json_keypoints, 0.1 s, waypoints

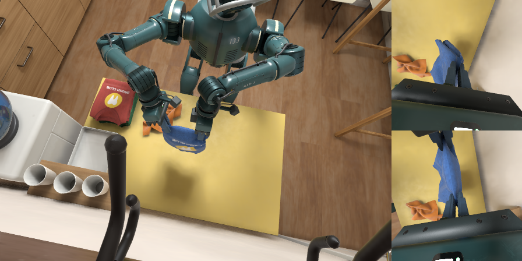R 549 -115 1081, 29 37 -88, 95 0 32, 7. L 549 4 1080, 31 0 -95, 95 0 31, 7. Base. Camera 788 -11 1796, -33 -1 -94, -20 98 6
{"right": {"points": [513.7, -160.3, 1186.8, 535.9, -115.5, 1076.9, 561.5, -115.4, 1085.4]}, "left": {"points": [512.0, 3.9, 1193.6, 562.2, 4.4, 1083.8, 536.5, 4.3, 1075.4]}, "base": [0.0, 0.0, 0.000]}

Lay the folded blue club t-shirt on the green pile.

{"right": {"points": [512.9, -160.7, 1187.0, 536.3, -115.9, 1077.5, 560.1, -115.9, 1085.4]}, "left": {"points": [511.7, 4.0, 1193.9, 560.9, 4.6, 1083.7, 537.4, 4.5, 1076.0]}, "base": [-10.8, -30.4, 0.002]}
